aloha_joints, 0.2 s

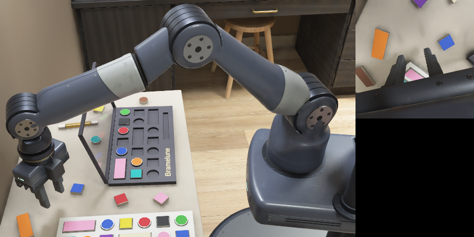R joints -25 57 47 0 77 44, 610 252 54, -2 -1 -100, -34 -94 1, 37. Torso joints 409. Base. Camera 252 829 781, 10 -76 -64, -99 -13 -1
[-0.429, 0.992, 0.823, 0.003, 1.343, 0.776, 0.33, 0.409, 0.000, 0.000, 0.000]

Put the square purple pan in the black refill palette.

[-0.388, 1.044, 0.726, 0.003, 1.379, 0.587, 0.33, 0.409, 0.000, 0.000, 0.000]
